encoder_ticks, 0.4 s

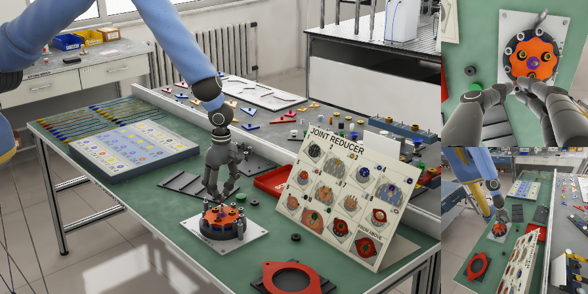R joints -7 130 -75 106 -6 25 -50, 189 -920 96, -1 4 -100, -84 54 3, 4, tips 0 -14 176, 15 14 178, -15 12 178. Torso joints 693. Base. Camera -1156 -1423 905, 85 32 -41, 32 -94 -6
1967,3523,1198,3252,1985,2335,1482,4,0,-14,176,15,14,178,-15,12,178,693,0,0,2048

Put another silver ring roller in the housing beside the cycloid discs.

1970,3505,1194,3239,1991,2346,1478,1,0,-12,176,15,13,177,-15,11,177,693,0,0,2048
